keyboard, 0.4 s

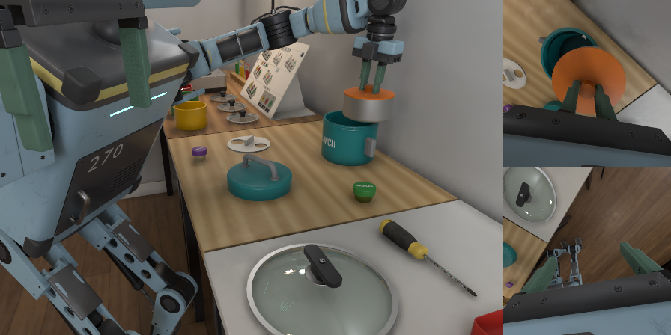R -137 90 310, 0 100 0, -38 0 -92, 110. L 302 226 954, -6 100 6, 67 8 -74, 26. Base. Camera 438, -1 43 90, 100 2 0

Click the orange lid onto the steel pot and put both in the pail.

L> a4 f1 w6 x26
